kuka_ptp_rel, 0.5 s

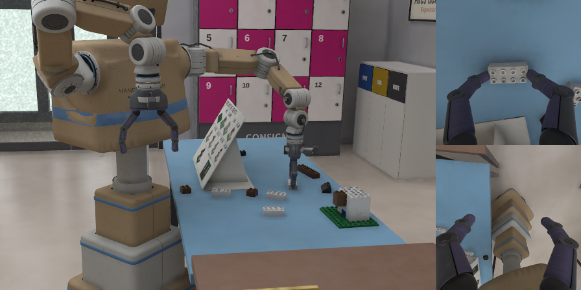R joints 139 35 -115 127 -70 32 -47, 309 -240 296, 0 0 -100, -69 -73 0, 110, tips 0 -63 146, 0 63 146. L joints 91 66 -123 91 -57 -1 -122, 329 491 24, 0 0 -100, 54 -84 0, 58, tips 0 37 146, 0 -37 146. Torso joints 482. Base. Camera 1201 -1184 629, -57 79 -24, 81 59 1

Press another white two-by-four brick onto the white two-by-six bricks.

R: GRIP(109.5)
L: PTP_REL {A1 2.29, A2 1.19, A3 0.62, A4 1.51, A5 -2.73, A6 0.18, A7 0.14}
L: GRIP(41.8)
L: SET_thumb({thumb_x 0.0, thumb_y -12.8, thumb_z -7.1})
L: SET_index({index_x 0.0, index_y 15.6, index_z -11.2})
